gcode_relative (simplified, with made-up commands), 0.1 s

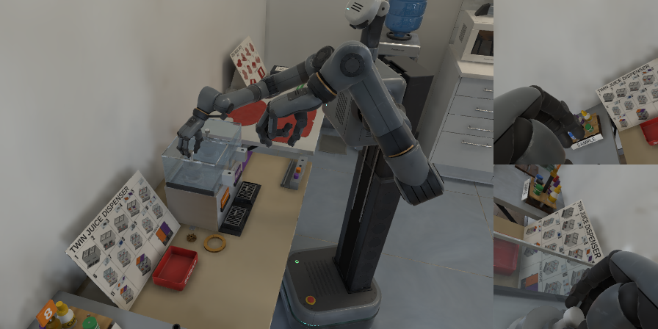R 650 -94 318, 6 3 -100, 83 55 7, 20, tips 16 28 123, 25 64 125, 6 63 124, -14 43 56. L 450 431 683, 9 -2 -100, -98 17 -9, 34, tips 16 -21 123, 26 -72 125, 6 -72 124, -13 -40 67. Base. Camera 644 1095 1115, -14 -79 -59, -99 17 1

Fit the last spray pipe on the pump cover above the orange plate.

T1 G91 G1 X0.0 Y0.0 Z0.0 A0.0 B0.0 C0.0 S30.2
T1 M100 (ring) 0.0 -1.1 2.2
T2 G91 G1 X0.0 Y0.0 Z0.0 A0.0 B0.0 C0.0 S34.1
